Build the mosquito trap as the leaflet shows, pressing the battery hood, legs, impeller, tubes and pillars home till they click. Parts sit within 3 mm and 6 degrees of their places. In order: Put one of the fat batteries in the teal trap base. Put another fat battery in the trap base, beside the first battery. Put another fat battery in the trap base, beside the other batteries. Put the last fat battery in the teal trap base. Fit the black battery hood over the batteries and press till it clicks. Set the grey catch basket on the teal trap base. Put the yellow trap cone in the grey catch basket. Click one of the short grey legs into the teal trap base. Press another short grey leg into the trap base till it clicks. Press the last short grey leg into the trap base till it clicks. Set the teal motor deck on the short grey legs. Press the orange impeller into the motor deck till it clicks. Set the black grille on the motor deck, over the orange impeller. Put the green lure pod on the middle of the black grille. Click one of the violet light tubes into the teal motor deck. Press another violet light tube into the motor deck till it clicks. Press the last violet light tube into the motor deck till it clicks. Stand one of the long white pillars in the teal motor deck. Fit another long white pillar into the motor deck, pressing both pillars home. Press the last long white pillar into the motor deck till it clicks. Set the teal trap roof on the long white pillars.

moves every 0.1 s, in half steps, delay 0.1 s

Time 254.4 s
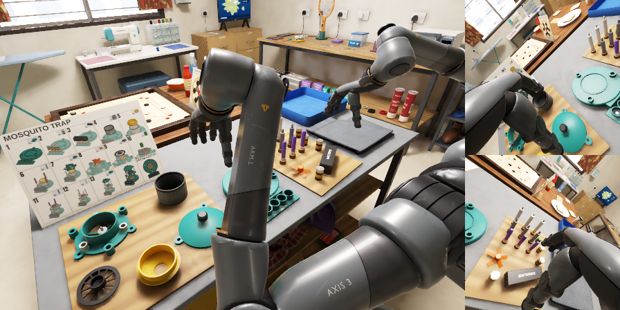C534 R584591435499600501455499589096t517487622i529606624m506607625r482607621e680563436 L490579373499600500544501410096t517513622i529394623m506393625r482393621e503594286

hold
R500494500 L500494500
R500480500e500482500 L500480500e500482500
R500464500e500464500 L500464500e500464500
R502452499e500454500 L502452499e498454501
R502450499e500456500 L502450499e497454503
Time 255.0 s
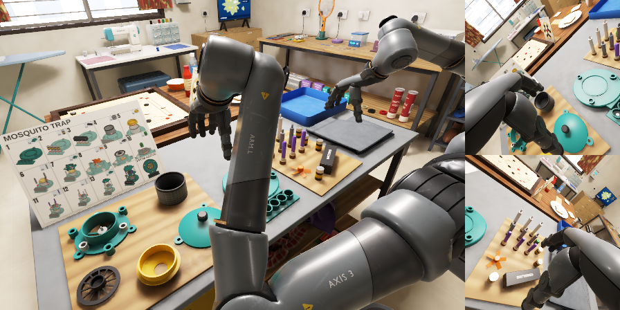C534 R584585435499600501455499589096t517487622i529606624m506607625r482607621e680559436 L489573373499600500544500410096t517513622i529394623m506393625r482393621e503590286

R500456500e500458500 L500454500e498456501
R500460500e500460500 L500460500e500460500
R500464500e500462500 L500466500e502464499
R500474500e503468500 L500476500e505472496
hold
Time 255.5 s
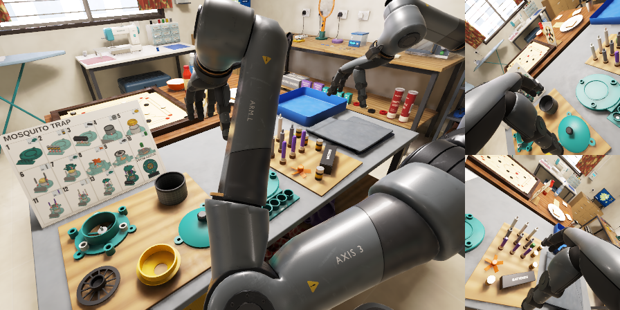C534 R584573434499600501455499589096t517487622i529606624m506607625r482607621e680546436 L490562373499600500544500410096t517513622i529394623m506393625r482393621e503577286

hold
hold
hold
hold
hold
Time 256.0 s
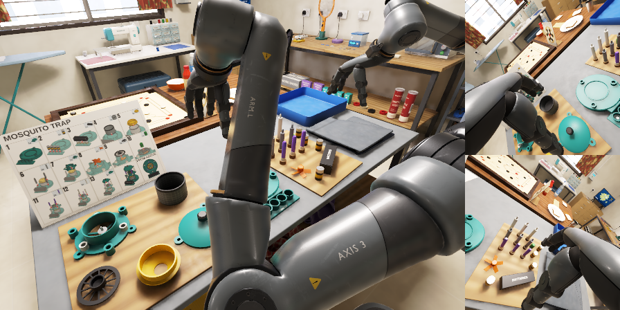C534 R584574435499600501455499589096t517487622i529606623m506607625r482607621e680546436 L489562373500600500544500410096t517513622i529394623m506393625r482393621e503577286

Rr500495501
Rr502473499
Rr505441478
Rr504441453
Rr502465449
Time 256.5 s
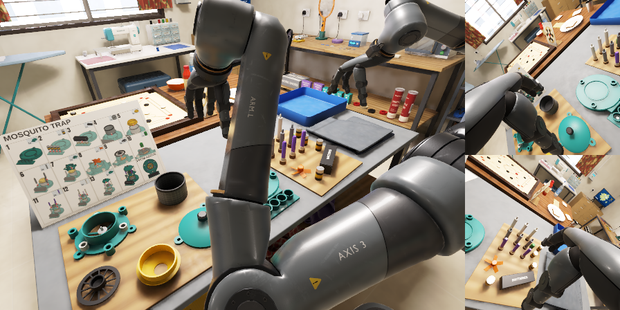C534 R584574435499600501455499589096t517487622i529606623m506607625r486560611e680546436 L489562373499600500544500410096t517513622i529394623m506393625r482393621e503577286

Rr500491467
Rr500499491
Rr500500497
Li500499500
Lt500505498i501493497m500497498r500499500
Lt500514493i502486492m500489494r499493496
Lt500520488i502480487m500483489r499487492
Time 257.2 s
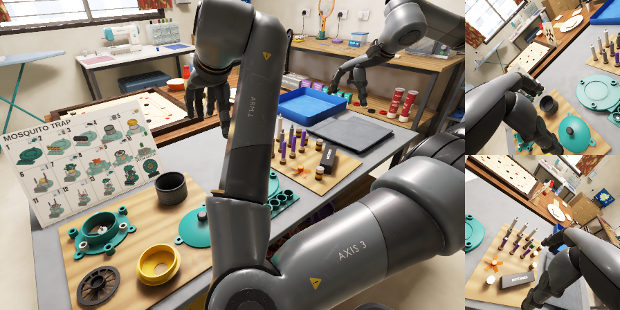C534 R584573435499600501455499589096t517487622i529606623m506607625r487540567e680546436 L490562373499600500544500410096t517513622i529393623m506393624r482393621e503576286

Lt500519487i502483488m500483488r498484489
Lt500512490i501489489r498484488
Li501494493m500492493
Lr499493494
Lm500497497
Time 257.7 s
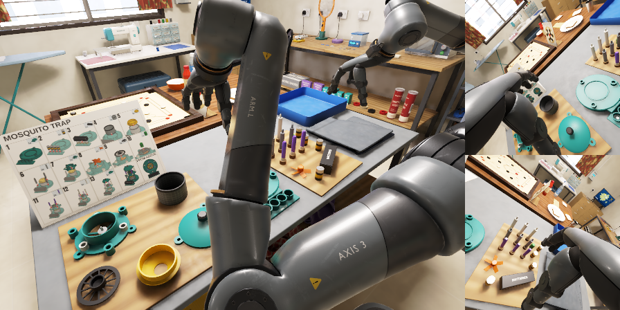C534 R584573435499600501455499589096t517487622i529606623m506607625r487540567e680546436 L490562373499600500544500410096t517536607i532371607m506371609r480371606e503576286

B503500503
B514500515
B529501532
L494504505 B542502548
R489506508 B547502553
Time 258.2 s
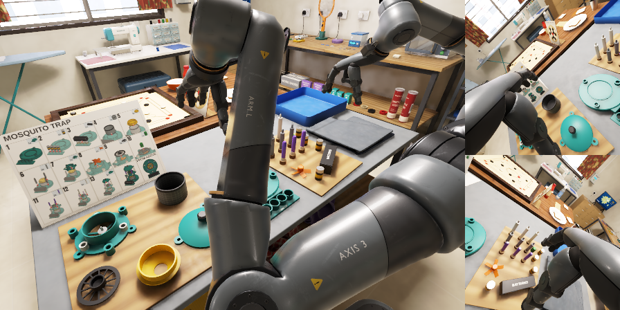C534 R577573437499600501451498587096t517487622i529606623m506607625r487540567e672546443 L486561371499600501548501412096t517537607i532370606m506369607r479369604e502576286

B543502546
B531501533
B514500515
R512494493 L512492493
hold
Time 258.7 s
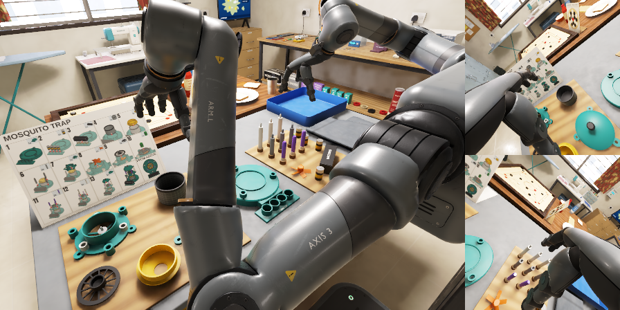C534 R549574446500600500439500579096t517487622i529606623m506607625r487540567e644546465 L468562367500600500560500420096t517537607i532370606m506369607r479369604e498577284

hold
hold
hold
hold
hold
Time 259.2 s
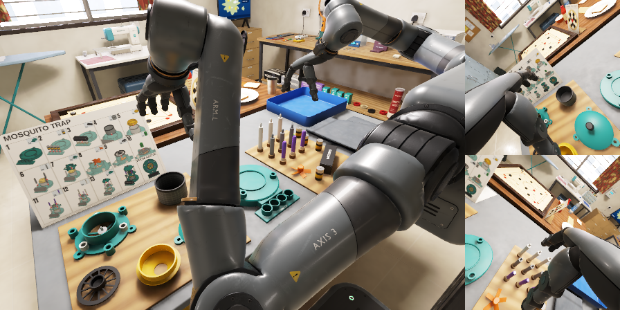C534 R550574446499600500439499580096t517487622i529606623m506607625r487540567e645546464 L469562368500600500560500420096t517537607i532370606m506369607r479369604e498577285

L502498499
hold
R499500503t500502501i500498501m500498500 L497502504t500498501i500502502m500502502r500503503
R504502516t500507502i499493501m500492500 L492504514t500495504i499508507m500508507r501506505
R510504531t500511502i499489501m500488500 L482510530i499510508m500510508r501506505
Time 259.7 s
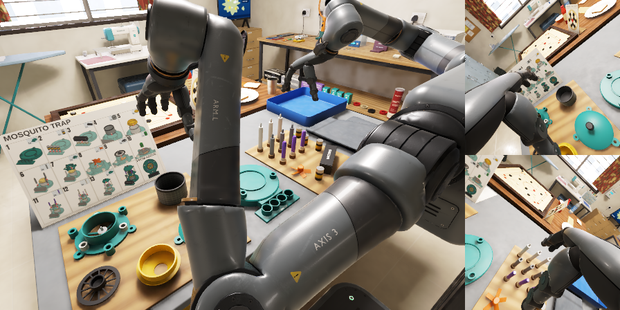C534 R551574446499600501439499579096t517488622i529605624m506606625r487540567e646546464 L469562368499600500560500420096t517536607i532371607m506370608r480370606e498576285

R516514546t500510501i499488500m500488500 L472526549t500496504i499506504m500505504r501506505
R518524558t500512500i499489500m500488500 L463546561t500496505i500504503m500504503r501506504
R521534566t500510500i499488500m500488500 L461560565t500496505
R520540569t500510500i499488500m500488500 L461568565t500493504i500502501m500502501
R522544568t500512500i499495500m500490500 L461570562t500501499i500501501m500500501
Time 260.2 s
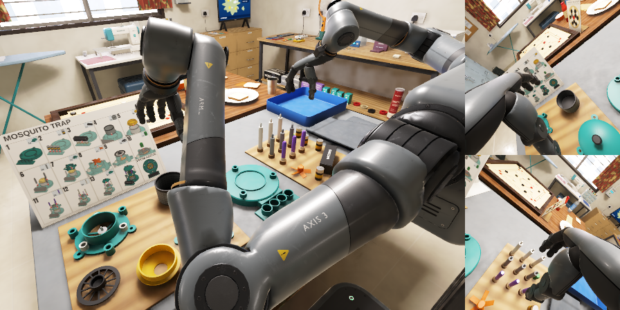C534 R555580461500600501439499579064t517505624i527585625m506586625r487540567e657549463 L460572383500600500560500420096t517526616i531380615m506379616r481379612e494571289

R521544566500502500500t500512499i500496500m500496499r500500498 L463572561t500498500i499505503m500505503r501505504
R521548566t500499500m500499500r500500499 L465574561t500501499i500499500m500500501r500500501
R521550566t499500500i500497500m500498500 L466578558i500499499m500499499
R520552562t500510499i500495500m500495500 L468582554t500501500r500498498
R520554562t502529494i499487498m500487497r500501498 L469584551m500499499r500499499
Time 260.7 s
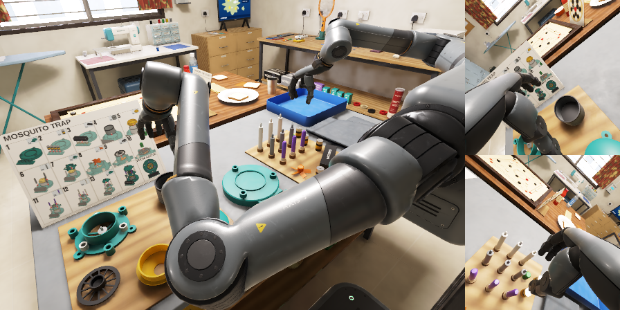C534 R560591477500600500440500580051t517513624i527579625m506580624r487540566e665552461 L451590397500600500560500420096t517526615i530381616m506380617r481381614e491574297

R519556560t500501500i500499500m500499500r500500501 L473588547
R518558558t500491501i500504500m500504501r500500501 L476590543500502500500
R518562554 L481592536
R516564550 L488590527501500502500
R514566547 L493578516
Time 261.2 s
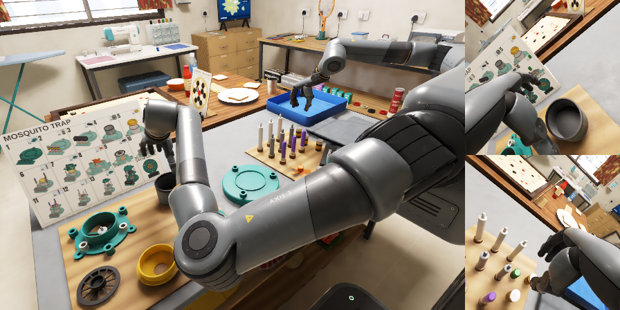C534 R565607493500600500440500580043t517518623i526577624m506577625r487540567e669556460 L444613409501600500559499420096t517527615i531381615m506379616r481380613e491583308

R513568541t500499500 L497560506
R511568533 L500532500
R510566526500502500500 L502512499
R506556515
R503546505
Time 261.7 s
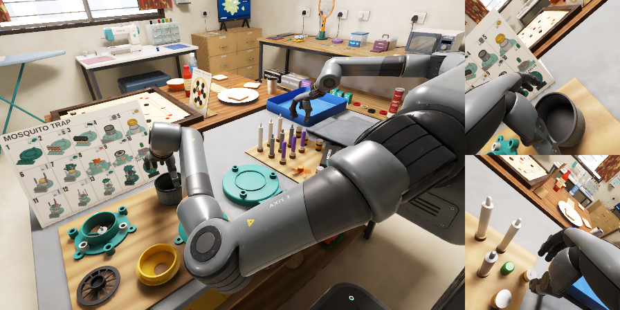C534 R569627504500600500441500580046t517516624i526578624m506578625r487540567e668565459 L443627412500600500560500420096t517527615i531381615m506379616r481380613e493588309

R501524502
R499508498
hold
hold
hold
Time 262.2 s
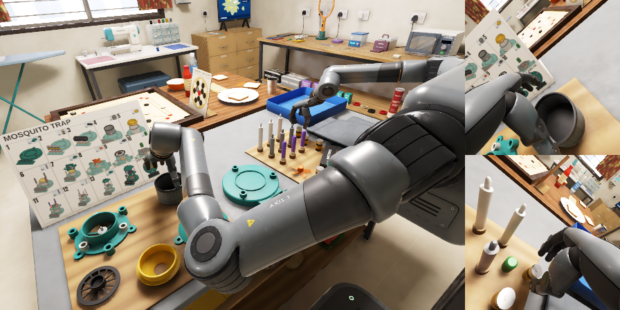C534 R568631505500600500441500580046t517516624i526578624m506578625r487540567e667566459 L443627412500600500560500420096t517527615i531381615m506379616r481380613e493588309

R501500502
R503506501t500505500i500495500m500495500
R504520498t500511500i499490500m500489500
R504530498t500512500i499488500m500488500
R502528499t500511500i499489500m500488500
R500520500t500510500i499490500m500495500
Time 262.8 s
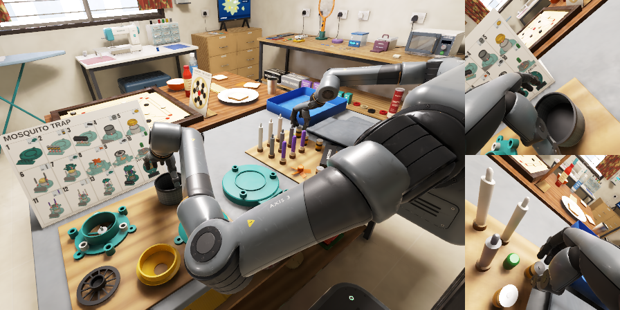C534 R569635505500600500441500580028t517525624i526569625m506569625r487540567e667567459 L443627411500600500560500420096t517527615i531381615m506379616r481380613e493588309

Rt500499500i500499500m500497500
R502504499t500502499i500499499m500498499
Rt501508497i500497498m500496498r500500497
Rt501513496i500495498m500495497
Rr500500497
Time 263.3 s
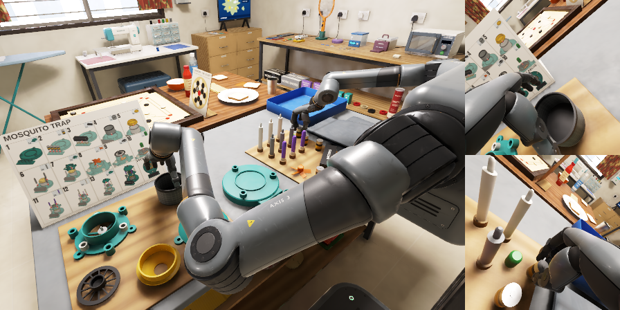C534 R569638505500600500441500580019t517528623i525564624m506564624r487540565e667568459 L443627412500600500560500420096t517527615i531381615m506379616r481380613e493588309

Rt501512497i499494499m500493498r500500497
Rr500500497
R501488502r500500497
R501464502r500500497
R498434501500498500500
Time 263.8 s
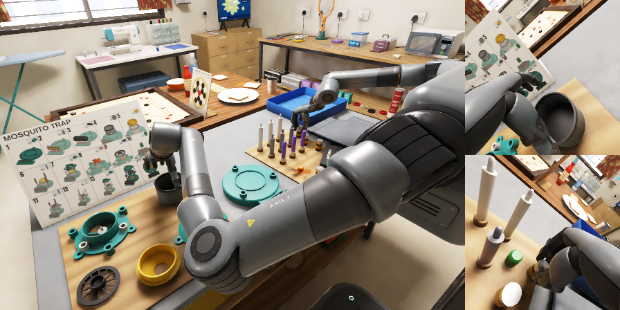C534 R569637505500600500441500580018t517529623i525564625m506563625r487540561e667568459 L443627412500600500560500420096t517527615i531381615m506379616r481380613e493588309

R499410498500496500500r500501497
R494402485500492500500
R488408461500482500500
R481426437500474500500r500501499
R476444420500472500500
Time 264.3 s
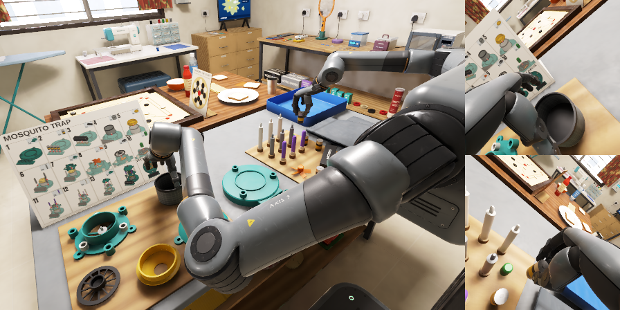C534 R568615501500600500435500576018t517529623i525564625m506563625r487541557e670559459 L443627412500600500560500420096t517527615i531381615m506379616r481380613e493588309

R473460410500472500500
R470472405498472501500
R470480400498472501500
R472488399497474499500
R470494400499474498500
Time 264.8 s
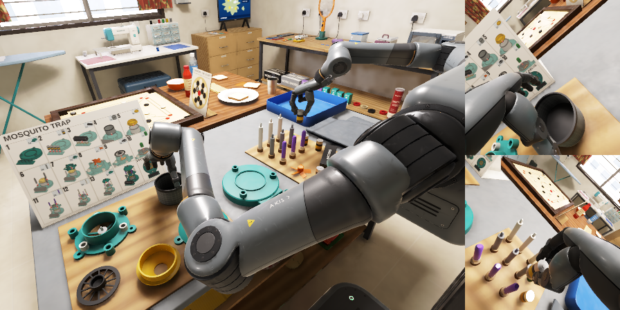C534 R561605476499600501417499556018t517529623i525564625m506563625r487542557e671556459 L443627412500600500560500420096t517527615i531381615m506379616r481380613e493588309

R470498400500474500500
R470502400500474500500
R472506399498474501500
R470512400498474501500
R470516400500474500500
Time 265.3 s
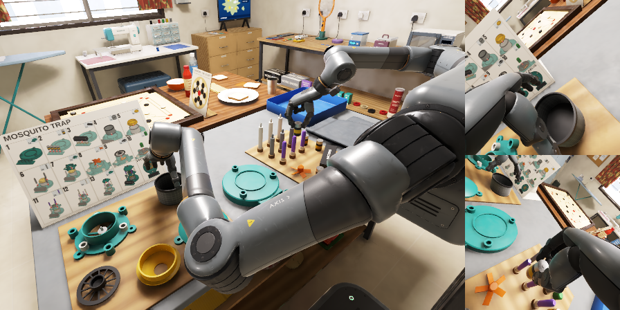C534 R552605446499600501405499532018t517529623i525564625m506563625r487542557e660560462 L443627412500600500560500420096t517527615i531381615m506379616r481380613e493588309

R471520402500474500500
R472526404500474500500
R473534405498474501500
R474544407498474501500
R477554417500474500500
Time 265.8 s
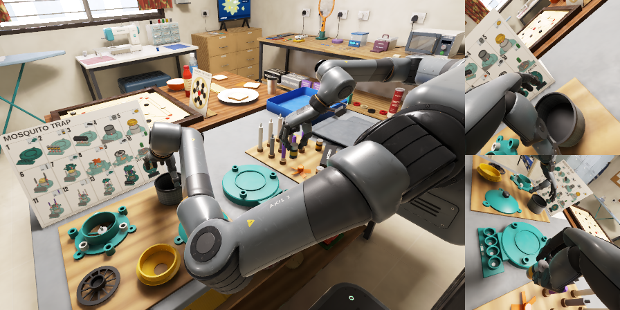C534 R545612422500600500401500510018t517529623i525564625m506563625r487542557e648566463 L443627411500600500560500420096t517527615i531381615m506379616r481380613e493588309

R480564431500474500500
R485568449498478501500e473546485
R493562472498486501500
R499546489500492500500
R501522497
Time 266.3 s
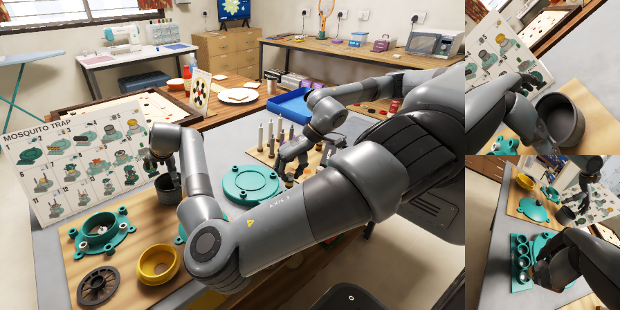C534 R540628406500600500401500490018t517529623i525564625m506563625r487542557e637577460 L443627411500600500560500420096t517527615i531381615m506379616r481380613e493588309

hold
hold
hold
hold
R503498501
hold
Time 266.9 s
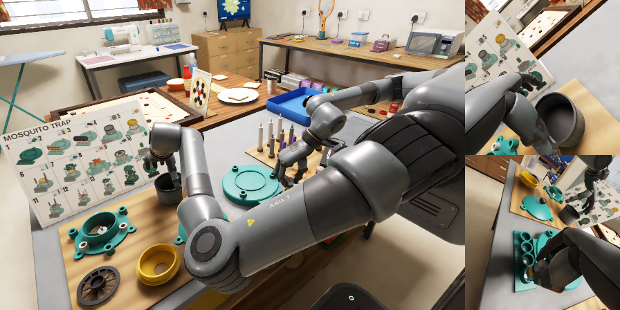C534 R540631406500600500401500488018t517529623i525564625m506563625r487542557e637578460 L443627412500600500560500420096t517527615i531381615m506379616r481380613e493588309

hold
hold
R500506500500500504500
R500512500499500507500
R500520500
R500524500501500502500
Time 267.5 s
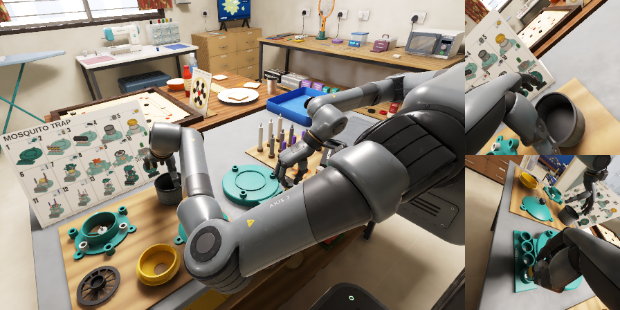C534 R540632406497600500401497488018t517529623i525564625m506563625r487542557e639579460 L443627412500600500560500420096t517527615i531381615m506379616r481380613e493588309

R500524500
R500522500
R500514500
hold
hold
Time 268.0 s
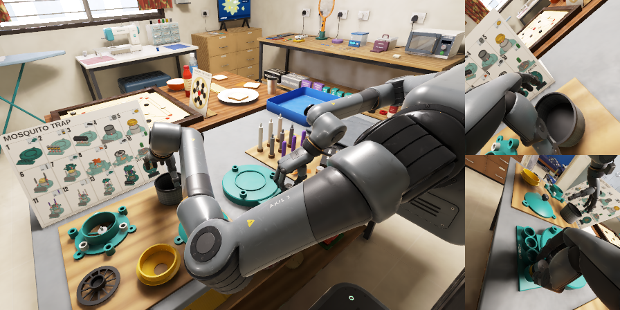C534 R540638406497600500401497488018t517529623i525564625m506563625r487542557e639582459 L443627412500600500560500420096t517527615i531381615m506379616r481380613e493588309

Rt500506499i500497499m500497499
R500498500t500499500i500499500m500499500
Ri500501500m500501500
Rt500499500i500502500m500502500
R500498500t500499500i500503500m500503500
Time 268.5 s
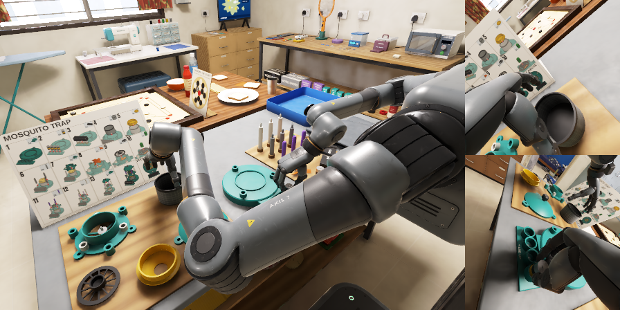C534 R540638406497600501401497488022t517527623i525565625m506565625r487542557e639581459 L443627412500600500560500420096t517527615i531381615m506379616r481380613e493588309

R500492500t500498500i500503500m500503500
R502474499t500492500i501508500m500509500r500499504
R506460503500502500500t500489500i501511500m500512500r500498506
R523456517499506498500t500491500r500498506
R542460531499508498500r500499506
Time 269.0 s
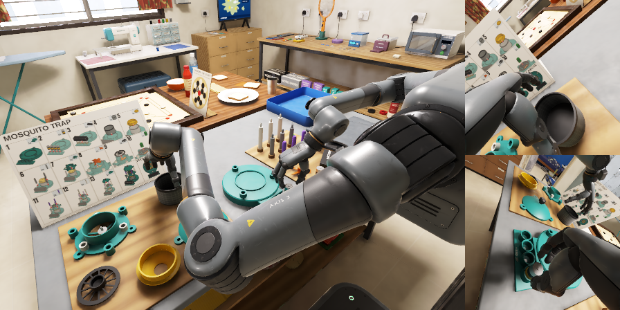C534 R542630407497600500401497490043t517517624i526577625m506577625r487540562e641577460 L443627411500600500560500420096t517527615i531381615m506379616r481380613e493588309

R562470546499510498500r500500504
R574480555499510498500
R580488559501510497500e603458491 L501498502
R579496557501512497500r500500501
R572504552499512498500 L500500500
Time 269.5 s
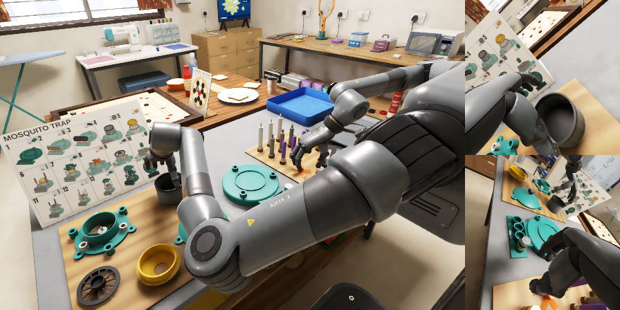C534 R560625420498600501400498499047t517515624i526578625m506578625r487540566e661568461 L443626412500600500560500420096t517527615i531381615m506379616r481380613e493588309

R562512546499510498500
R542524531501506497500
R522530515499504498500
R506520506
R501508502
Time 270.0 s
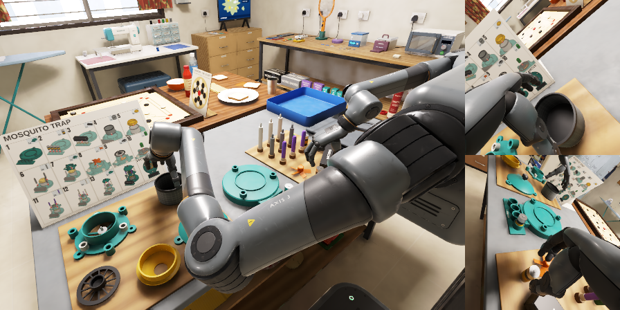C534 R571631429499600500400499506047t517515624i526578625m506578625r487540567e678561455 L443627412500600500560500420096t517527615i531381615m506379616r481380613e493588310

hold
hold
R500516500502500499500t500503500i500497500m500496499
R499530498t500509500i499492500m500491499
R501534497t500512500i499488500m500488500
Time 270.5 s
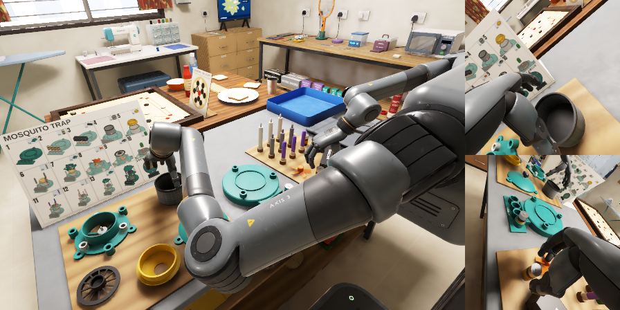C534 R572633429500600501400500506044t517517624i526577625m506576625r487540567e677562455 L443626412500600500560500420096t517527615i531381615m506379616r481380613e493588310

R502528499t500511500i499488500m500488500
R502516499t500510500i499488500m500489500
R500504500t500508500i499494500m500495500
Rt501501499i500499499m500500499
Rt501506498i500497498m500498498r500500498
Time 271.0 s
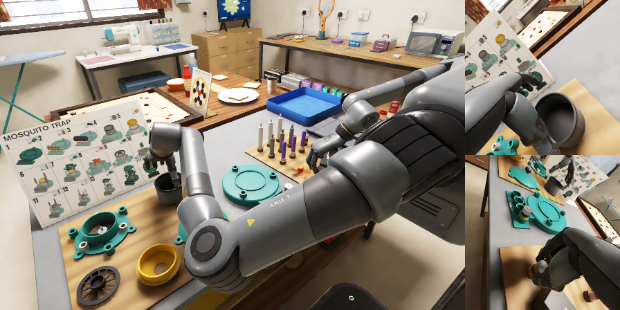C534 R572638428499600501400499506020t516528624i525564626m506564625r487540567e677565455 L443626412500600500560500420096t517527615i531381615m506379616r481380613e493588310

Rt502511496i500495497m500495497r500500497
Rt501512497i500494498
Rt501512497i499493498m500493498r500500497
R499494498r500500497
R496472497500502500500r500500497
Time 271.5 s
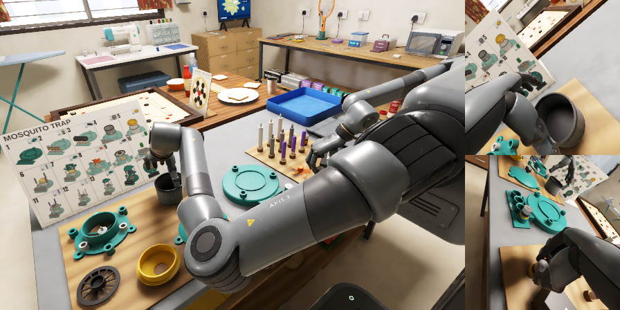C534 R572638428500600501400500506019t517529623i525564624m506563624r487540563e677565455 L443627412500600500560500420096t517527615i531381615m506379616r481380613e493588310

R490448494m500494498r500500497
R471432480500504500500 L501500497
R450426464500508500500r500501497
R434436452500508500500
R423450444501508502500
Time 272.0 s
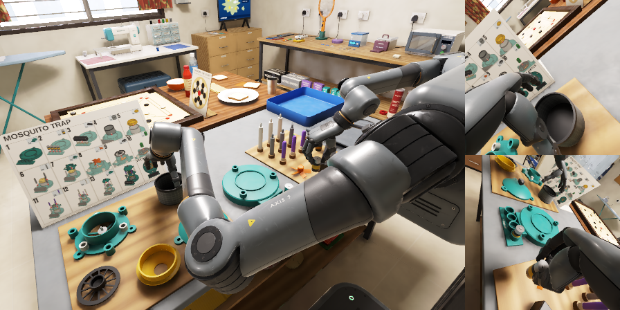C534 R562621421499600500401499511019t517528623i525563624m506563624r487541558e665565460 L443626411500600500560500420096t517527615i531381615m506379616r481380613e493588309

R419464440501510502500r500501499
R418478438501510502500
R417494436501510502500
R418510438501510502500
R436536451501508502500
